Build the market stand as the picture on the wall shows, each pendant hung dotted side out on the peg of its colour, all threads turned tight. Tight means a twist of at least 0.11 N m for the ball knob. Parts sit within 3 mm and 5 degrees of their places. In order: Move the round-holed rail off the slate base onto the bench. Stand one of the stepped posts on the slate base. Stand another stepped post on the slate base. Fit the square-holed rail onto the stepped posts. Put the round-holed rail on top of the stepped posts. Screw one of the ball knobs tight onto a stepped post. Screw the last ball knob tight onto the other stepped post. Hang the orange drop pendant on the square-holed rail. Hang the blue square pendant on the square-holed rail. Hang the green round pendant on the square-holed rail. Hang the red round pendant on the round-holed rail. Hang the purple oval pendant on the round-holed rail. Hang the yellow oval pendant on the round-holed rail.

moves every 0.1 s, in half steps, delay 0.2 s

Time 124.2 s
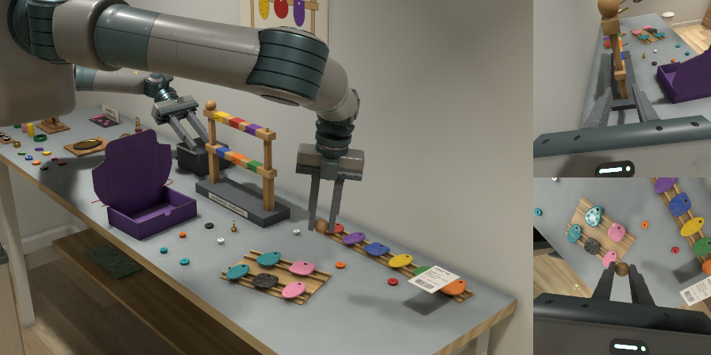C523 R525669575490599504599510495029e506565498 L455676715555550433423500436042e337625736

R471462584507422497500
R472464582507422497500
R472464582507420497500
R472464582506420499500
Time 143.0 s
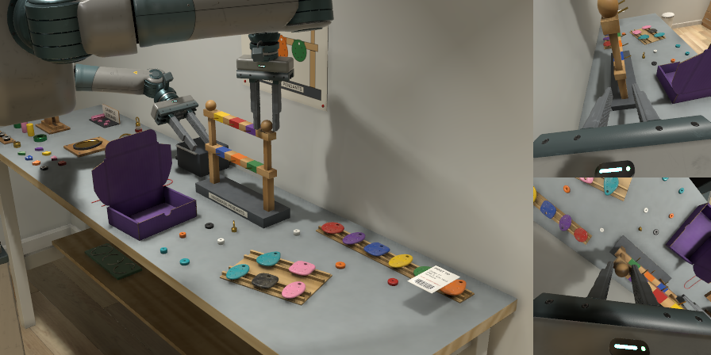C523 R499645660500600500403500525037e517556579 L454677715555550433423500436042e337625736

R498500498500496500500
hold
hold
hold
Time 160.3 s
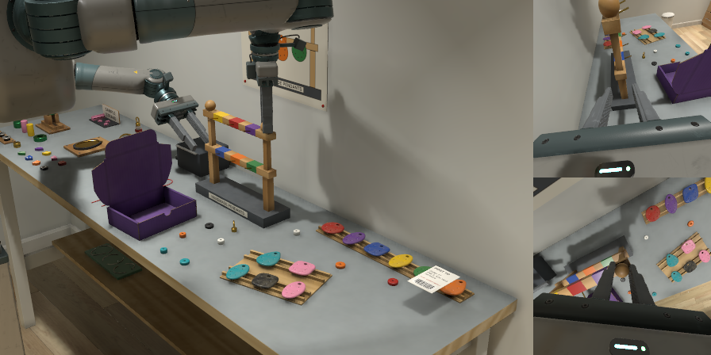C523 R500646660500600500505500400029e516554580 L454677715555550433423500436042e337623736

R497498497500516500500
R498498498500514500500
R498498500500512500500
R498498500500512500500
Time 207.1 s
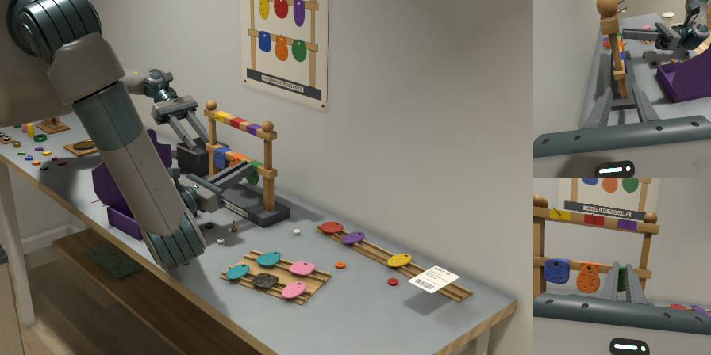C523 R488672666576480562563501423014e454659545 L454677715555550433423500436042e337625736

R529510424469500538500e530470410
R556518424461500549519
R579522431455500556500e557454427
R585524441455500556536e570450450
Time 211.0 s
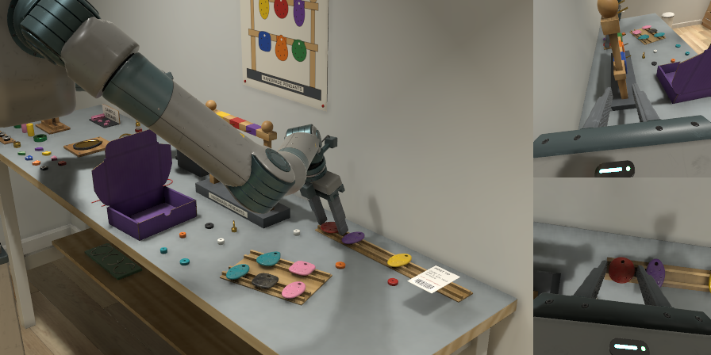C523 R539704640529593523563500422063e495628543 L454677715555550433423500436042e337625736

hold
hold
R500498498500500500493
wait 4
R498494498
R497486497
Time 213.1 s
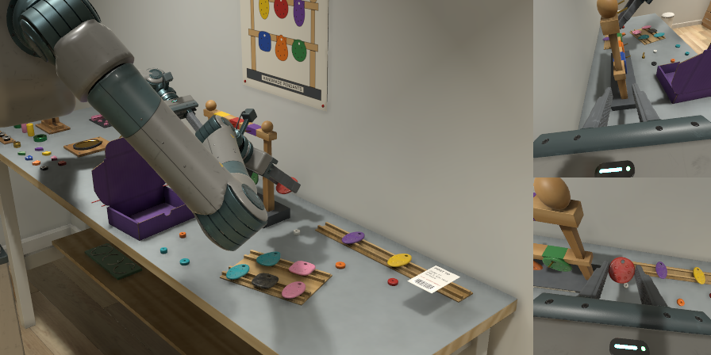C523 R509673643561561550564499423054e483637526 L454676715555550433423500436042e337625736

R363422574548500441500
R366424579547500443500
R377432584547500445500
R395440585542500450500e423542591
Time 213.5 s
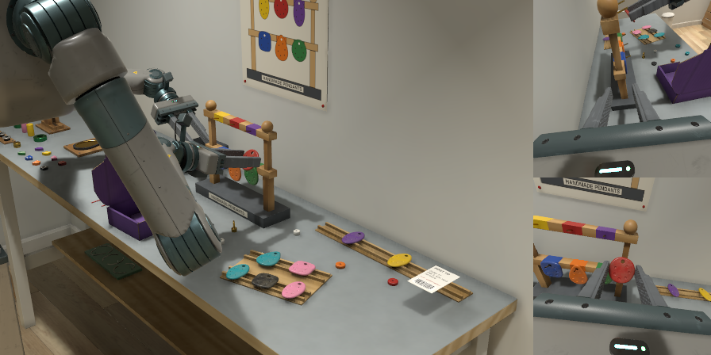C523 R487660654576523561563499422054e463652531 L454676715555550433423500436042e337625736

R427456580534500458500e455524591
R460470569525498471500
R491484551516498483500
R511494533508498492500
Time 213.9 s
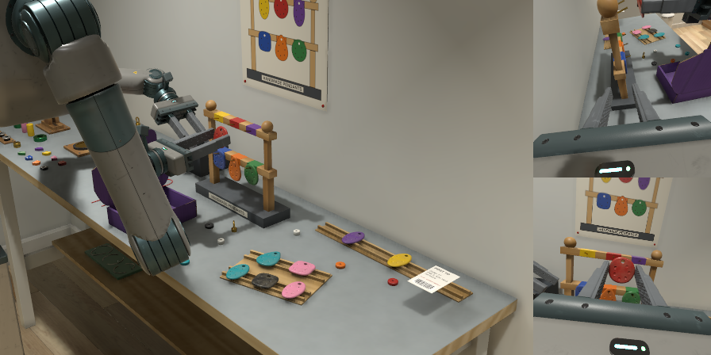C523 R470651669578487562562500422054e447661545 L454677715555550433423500436042e337625736

R516500520
R514500511
R507500504
hold
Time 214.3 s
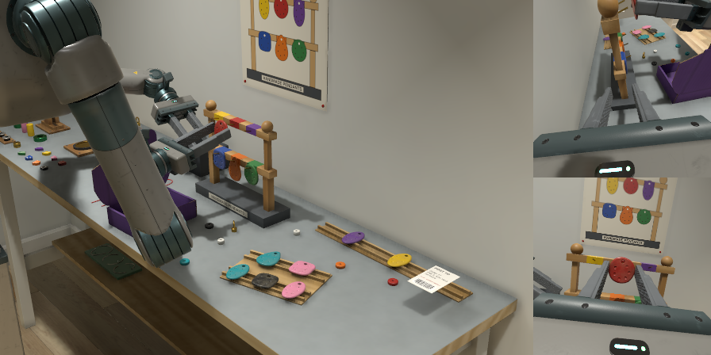C523 R471650675576479561563500422054e447661553 L454677715555550433423500436042e337625736

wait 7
R501500496
R502500498
R506502499500500498500
R512502503
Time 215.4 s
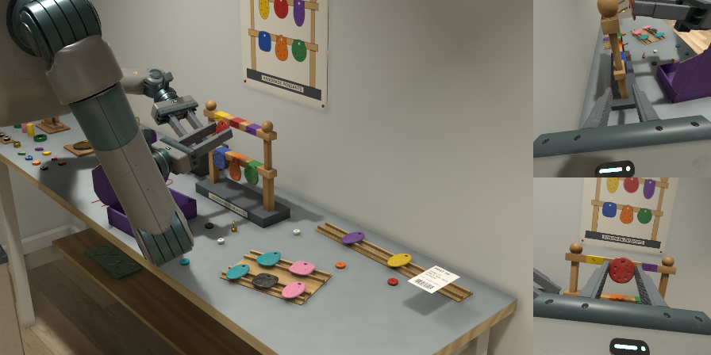C523 R472650675576479562563500422054e448661553 L454677715555550433423500436042e337625736

R515502505
R518504510
R520504513
R518504512
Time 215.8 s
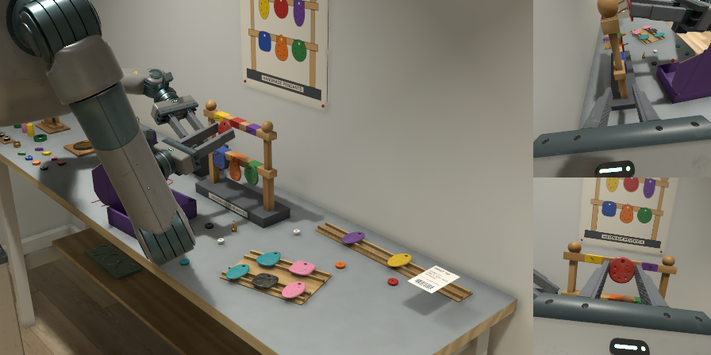C523 R474651676576479562563500422054e449660554 L454677715555550433423500436042e337625736

R514504509
R509502506
hold
hold
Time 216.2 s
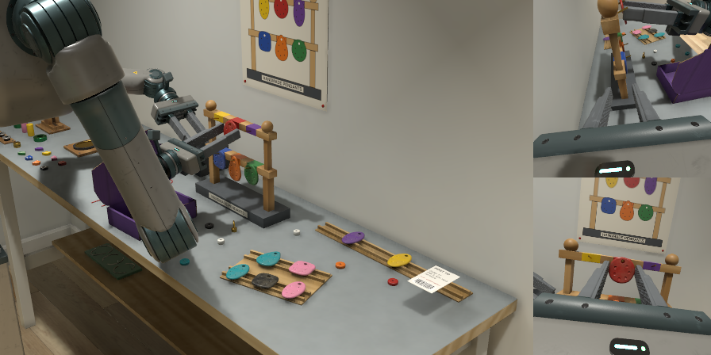C523 R477652679576479561563500422054e450660556 L454677715555550433423500436042e337625736

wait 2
R498498498
hold
R498500498500500500510
R498500498500500500505
hold
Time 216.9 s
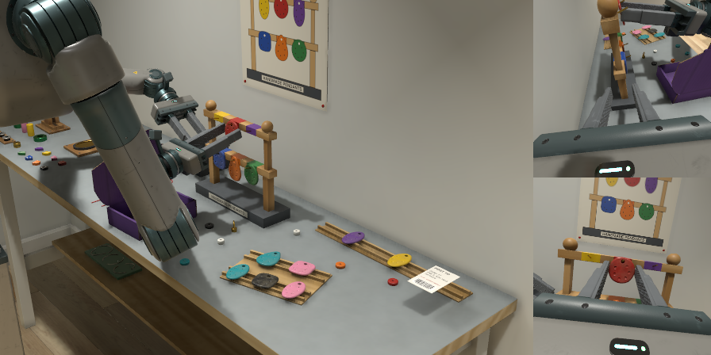C523 R477652679576479562563500422054e450660556 L454677715555550433423500436042e337625736

R498498498
hold
R493496492
R490494488
R485490484
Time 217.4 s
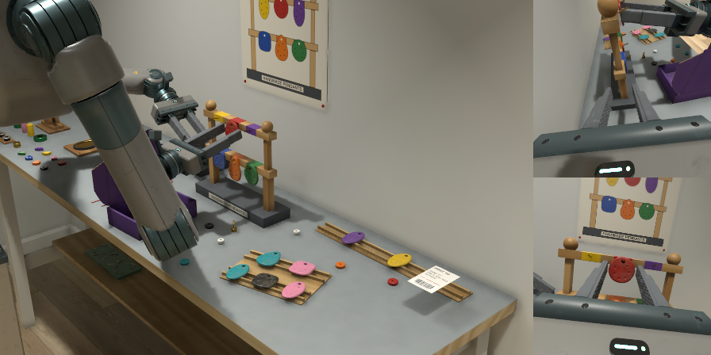C523 R477652679576479562563500422059e450660556 L454677715555550433423500436042e337625736

R485484484500500500460
R488478487500500500460
R495474493500500500466
R500474498
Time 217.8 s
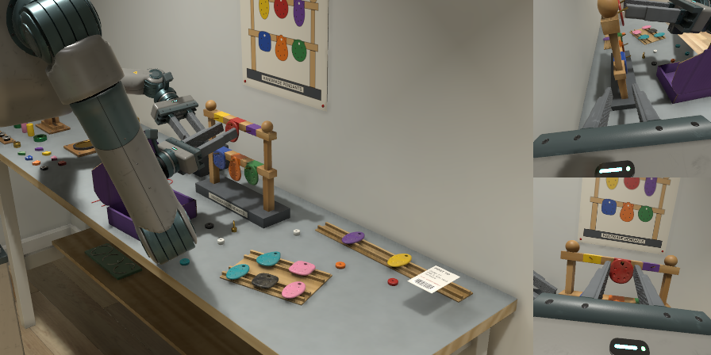C523 R475651677576479562563500422033e449660555 L454677715555550433423500436042e337625736

R502478500
R505484503e512496509
R509492504
R509498504
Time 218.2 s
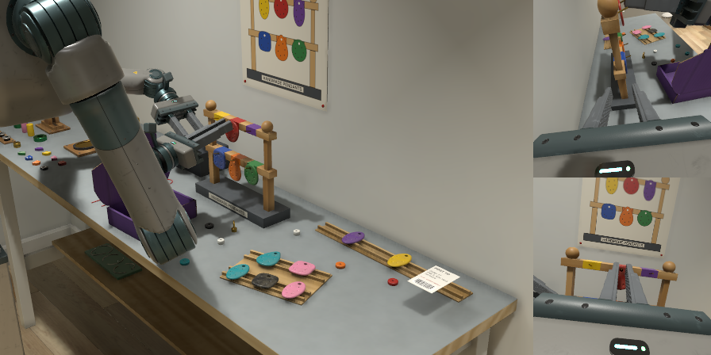C523 R475647677576479562563500422014e449660555 L454677715555550433423500436042e337625736

R509500504
R505500503
R505500503
hold
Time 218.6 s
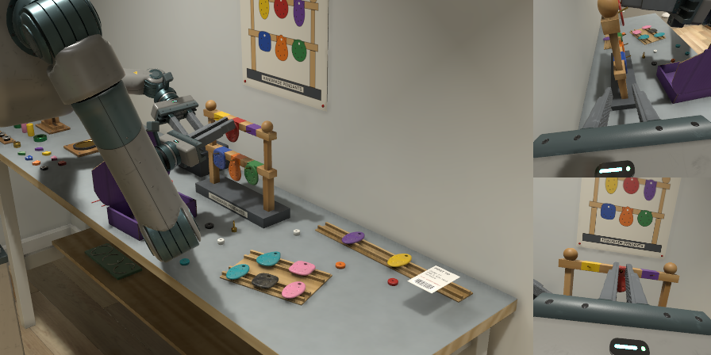C523 R477647679576479562563500422014e451660556 L454677715555550433423500436042e337625736

hold
R500498498
hold
R500498498
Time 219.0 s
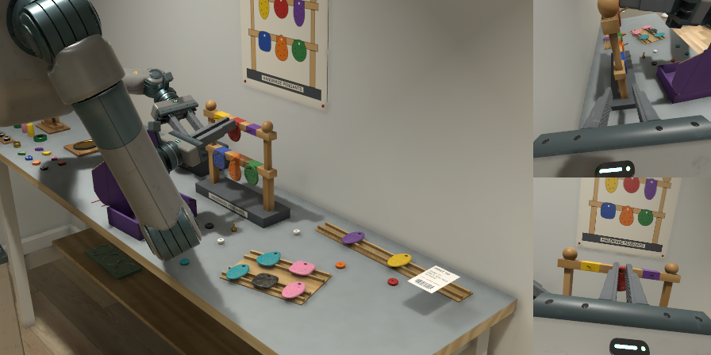C523 R477647679576479562563500422014e451660556 L454677715555550433423500436042e337625736

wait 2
R499498496
R495498493
R485498482
R476498468500500502500
R479504446494500509500
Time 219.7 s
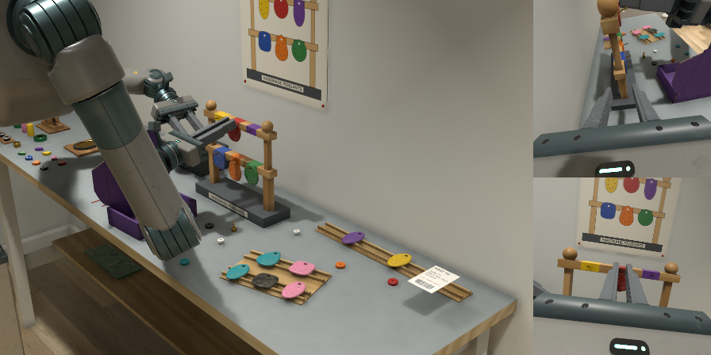C523 R477647679576479562563500422014e451660556 L454677715555550433423500436042e337625736

R494514427486498515500
R528530412478498526500e524486409
R562542403472498533506e549472400
R593552404467500540500e569456401
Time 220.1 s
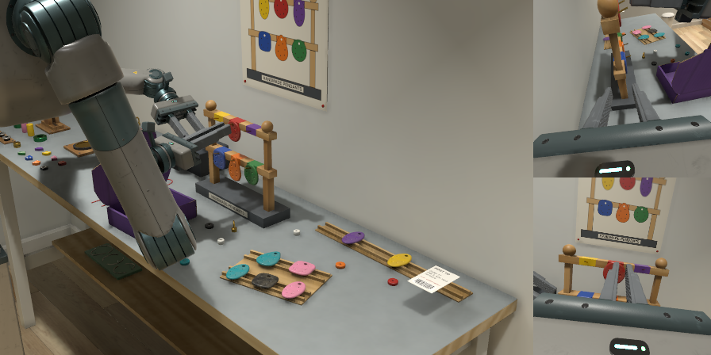C523 R475648670577487563563500423014e450660549 L454677715555550433423500436042e337625736

R607558405464500543510e584444408
R616560409463498545500
R618562411463498545509
R619562414463498545500
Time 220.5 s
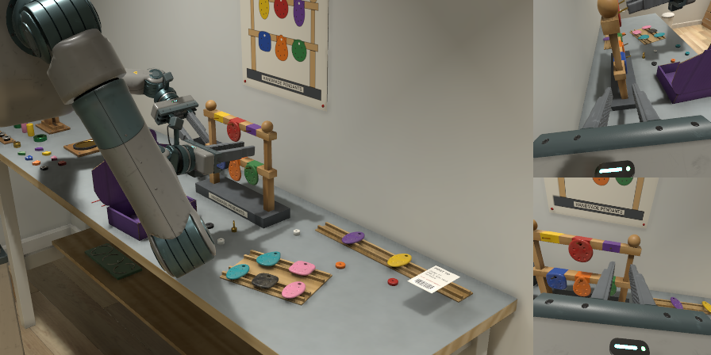C523 R490658654576517563564499423030e460654532 L454677715555550433423500436042e337625736

R619562416461500545509
R619562416461500545500
R619564418463500545500
R618566420463498545500
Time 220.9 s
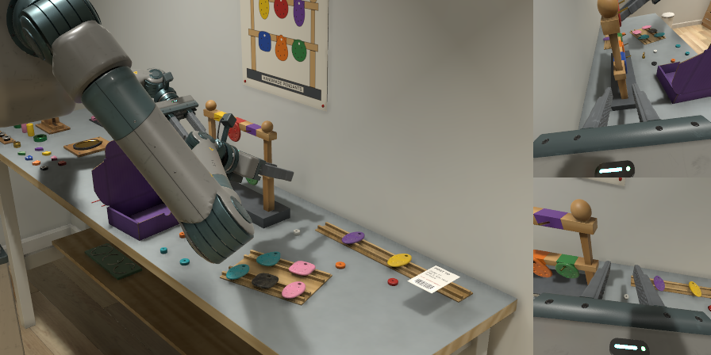C523 R511669640567549557565499424048e477639519 L454676715555550433423500436042e337625736

R617568423466498544500
R609570432469498540500
R598570446474500535500
R580566464480500526500
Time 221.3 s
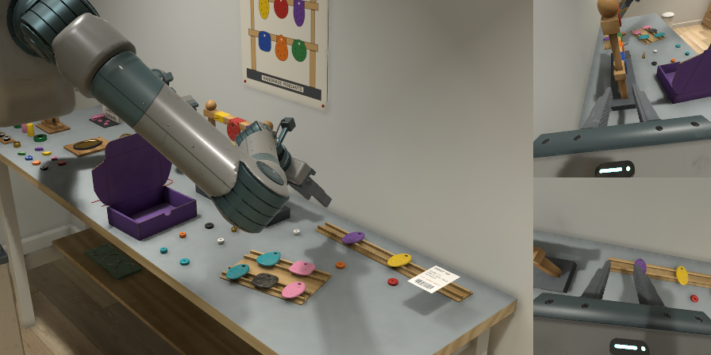C523 R532680627551574544566499425048e492622513 L454677715555550433423500436042e337625736

R562560481486500517500
R540550494492500510500
R524538503
R511526505
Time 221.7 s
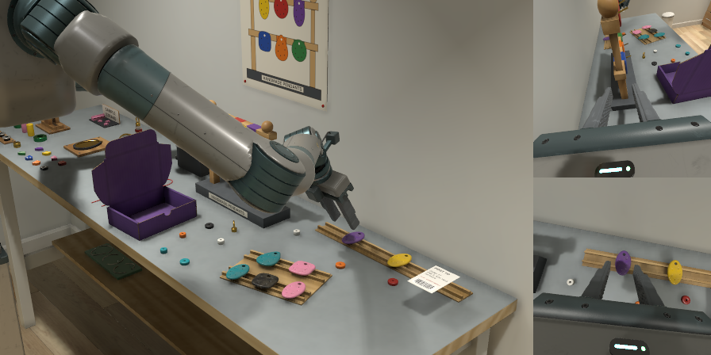C523 R546692622539585535567500425048e498615517 L455677715555550433423500436042e337625736

R505514503
R502506502
hold
hold
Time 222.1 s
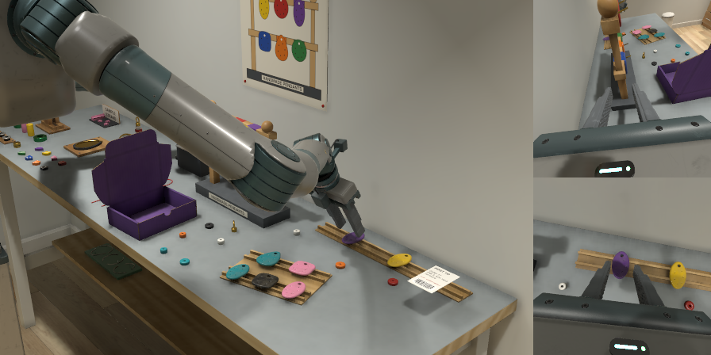C523 R548696623537586534566500425048e499616521 L454676715555550433423500436042e337625736

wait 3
R498498500
hold
hold
R500502502
R501506504
R504516509498500500500
R508524512
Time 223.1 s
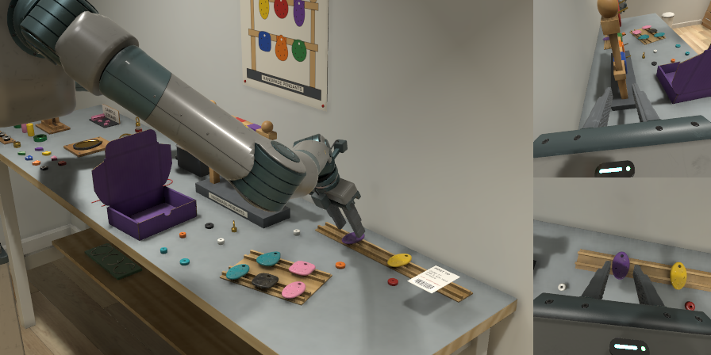C523 R548697623538586534566500425048e499617521 L454677715555550433423500436042e337625736

R510526512
R510524510
R507518506500500500500
R503512503
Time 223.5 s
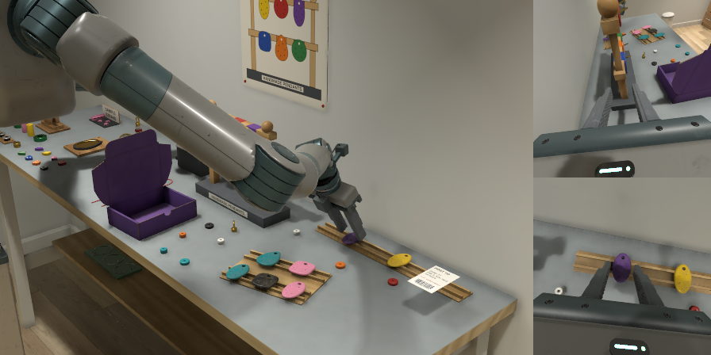C523 R550701625538587533566500425048e499618525 L454677715555550433423500436042e337625736

R502506502
hold
hold
hold
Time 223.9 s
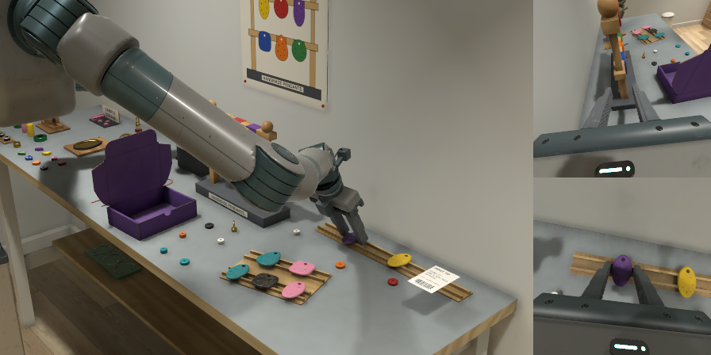C523 R551703626537587533566500425048e499619527 L454676715555550433423500436042e337625736

R498498498500500500488
hold
hold
hold
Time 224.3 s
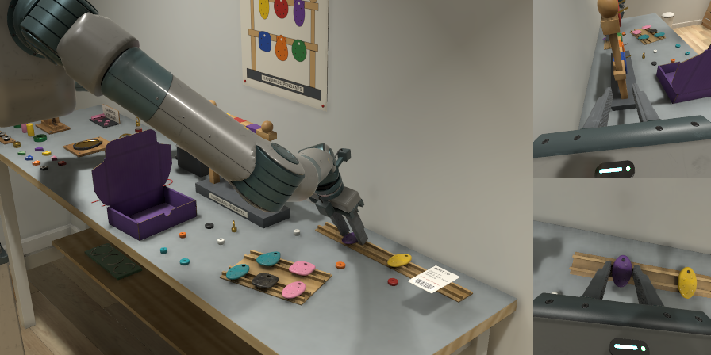C523 R551704626537587533567500425041e499620527 L454677715555550433423500436042e337625736

hold
R498498498500500500494
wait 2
R498492498
R497486497
R491474496500500498500
R482460496503500497500
R467442499508500492500
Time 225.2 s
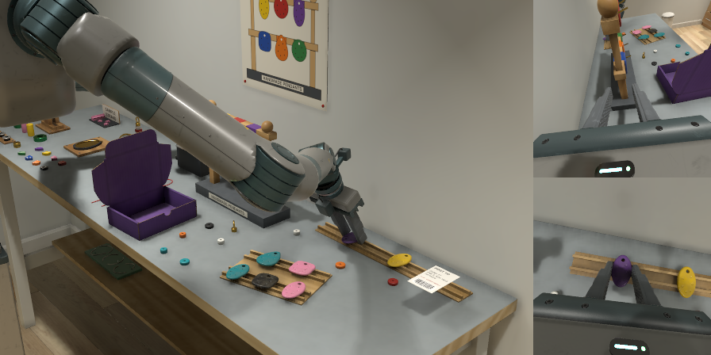C523 R551703626537587533566500425041e499619527 L454677715555550433423500436042e337625736

R452426506514500485500
R426416519522500474500
R405410530531500464500e447544452
R386410543539502455500
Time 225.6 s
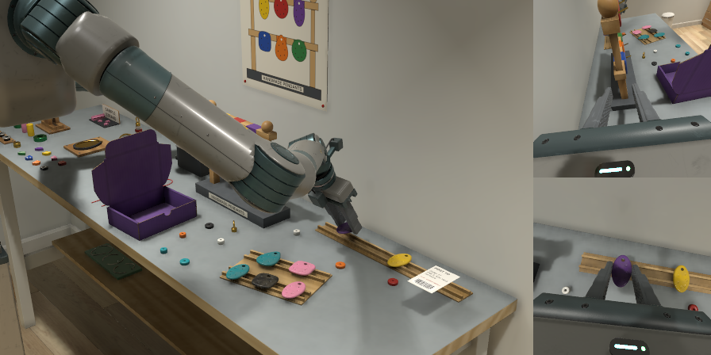C523 R546694626541584536566499425041e498618521 L455677715555550433423500436042e337625736

R376412551544502448500
R371414556547502445500
R369416557549502445500
R369418555549502445500
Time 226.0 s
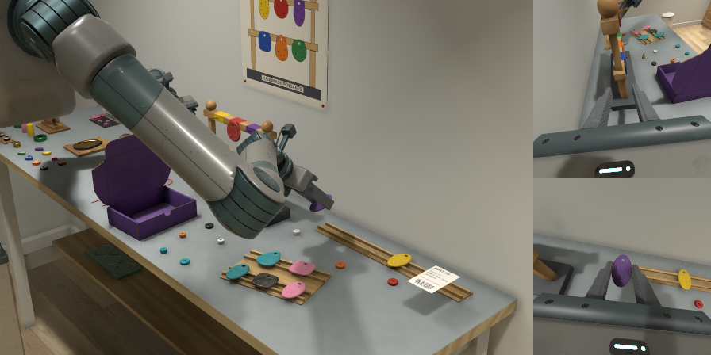C523 R529680632558564550566499425041e488627514 L454676715555550433423500436042e337625736

R370422553549502445500
R371426554547502445500
R371430556547502445500e390576554
R377434557545502446500e411562569
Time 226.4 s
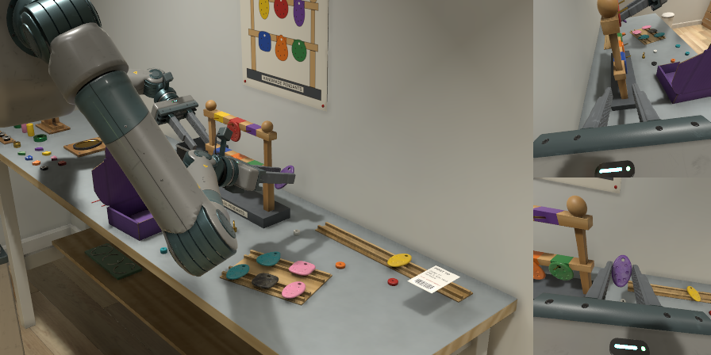C523 R508666641573528562565499424041e467645515 L454677715555550433423500436042e337625736

R386440561542500448500e435550582
R411450562537498455500
R442462557528498465500
R475476548520498476500
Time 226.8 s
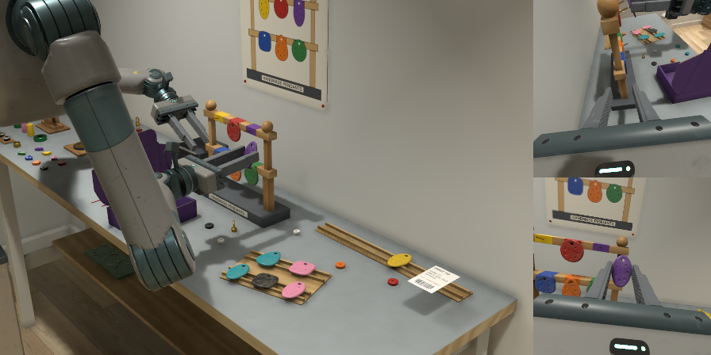C523 R487655651577488563563500422041e450656525 L454677715555550433423500436042e337625736

R501490535
R513500523505500495500
R515502514
R511502506
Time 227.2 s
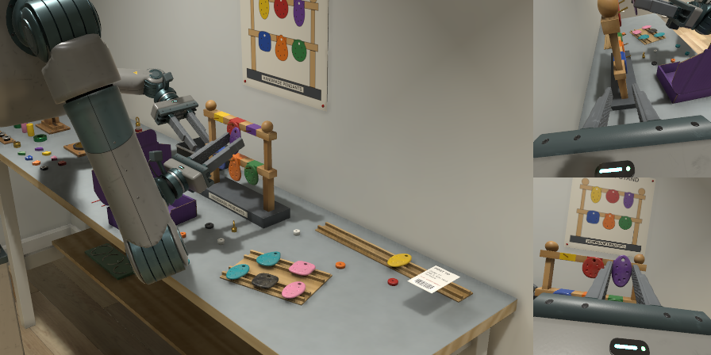C523 R481651660572466560564500423041e447660537 L454677715555550433423500436042e337625736

hold
hold
hold
hold
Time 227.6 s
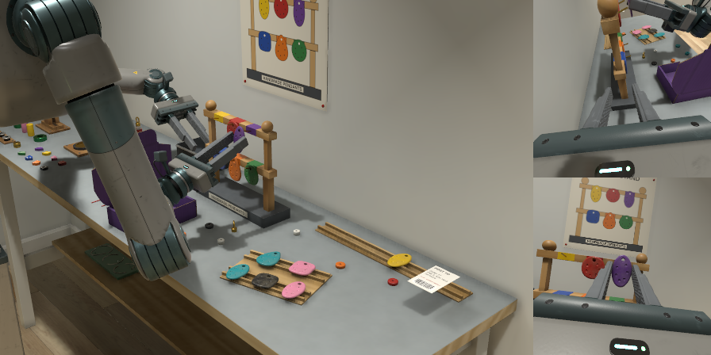C523 R483651662572466560564500423041e448660539 L454677715555550433423500436042e337625736

hold
R501498496
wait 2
R501500496
R502500498500500498500
R506502501
R509502504
R515504507
